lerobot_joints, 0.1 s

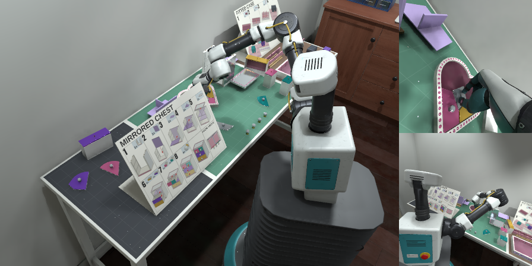R joints -11 128 103 -103 43 -121, 490 -442 33, -9 -22 -97, 93 -37 0, 2, tips 16 35 124, 16 60 126, 7 44 66, -10 42 58, -22 41 53. Torso joints 195. Base. Camera 325 794 997, 10 -71 -70, -99 -16 3
{"j1.pos": -11.4, "j2.pos": 128.4, "j3.pos": 103.5, "j4.pos": -103.1, "j5.pos": 43.3, "j6.pos": -120.7, "grip.pos": 2, "thumb_x.pos": 16.0, "thumb_y.pos": 35.2, "thumb_z.pos": 124.1, "index_x.pos": 16.1, "index_y.pos": 59.9, "index_z.pos": 126.0, "middle_x.pos": 6.7, "middle_y.pos": 44.2, "middle_z.pos": 65.9, "ring_x.pos": -10.2, "ring_y.pos": 42.2, "ring_z.pos": 58.2, "little_x.pos": -21.8, "little_y.pos": 40.9, "little_z.pos": 52.8, "t1.pos": 194.7, "forward.pos": 0.0, "left.pos": 0.0, "turn_left.pos": 0.0}

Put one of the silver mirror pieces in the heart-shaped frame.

{"j1.pos": -9.7, "j2.pos": 125.8, "j3.pos": 104.1, "j4.pos": -103.8, "j5.pos": 43.2, "j6.pos": -124.8, "grip.pos": 0, "thumb_x.pos": 17.0, "thumb_y.pos": 43.2, "thumb_z.pos": 122.1, "index_x.pos": 17.1, "index_y.pos": 49.9, "index_z.pos": 123.0, "middle_x.pos": 6.7, "middle_y.pos": 44.2, "middle_z.pos": 64.9, "ring_x.pos": -10.2, "ring_y.pos": 42.2, "ring_z.pos": 57.2, "little_x.pos": -21.5, "little_y.pos": 40.8, "little_z.pos": 52.9, "t1.pos": 194.7, "forward.pos": -0.1, "left.pos": -0.1, "turn_left.pos": 0.0}
